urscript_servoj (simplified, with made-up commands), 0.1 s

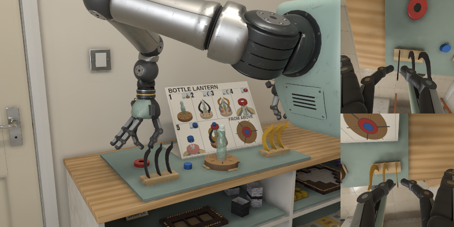R joints 122 45 -131 107 -70 15 -123, 508 -305 166, -2 -4 -100, 0 -100 4, 15, tips 0 -18 145, 23 101 131, 0 15 147, -23 101 131. L joints 119 44 -130 107 -68 13 -122, 506 297 143, -3 4 -100, 0 -100 -4, 14, tips 0 17 145, 23 -101 131, 0 -15 146, -23 -101 131. Torso joints 786. Base. Camera -399 685 458, 86 -46 -22, -47 -88 -1
right: servoj([2.1280, 0.7877, -2.2870, 1.8759, -1.2194, 0.2670, -2.1453])
right: rq_move(224)
right: set_thumb([0.000, -0.018, 0.145])
right: set_index([0.023, 0.101, 0.131])
right: set_middle([0.000, 0.015, 0.147])
right: set_ring([-0.023, 0.101, 0.131])
left: servoj([2.0685, 0.7766, -2.2767, 1.8743, -1.1946, 0.2277, -2.1320])
left: rq_move(226)
left: set_thumb([0.000, 0.017, 0.145])
left: set_index([0.023, -0.101, 0.131])
left: set_middle([0.000, -0.015, 0.146])
left: set_ring([-0.023, -0.101, 0.131])
set_torso([0.786])
set_base([0.000, 0.000, 0.0000])

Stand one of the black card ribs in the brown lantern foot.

right: servoj([2.1290, 0.7891, -2.2870, 1.8781, -1.2197, 0.2664, -2.1447])
right: rq_move(225)
right: set_index([0.023, 0.103, 0.129])
right: set_middle([0.000, 0.015, 0.146])
right: set_ring([-0.023, 0.103, 0.129])
left: servoj([2.0251, 0.7787, -2.2689, 1.8692, -1.1809, 0.1947, -2.1314])
left: rq_move(225)
left: set_index([0.023, -0.103, 0.128])
left: set_ring([-0.023, -0.103, 0.128])
set_base([0.000, 0.000, -0.0003])
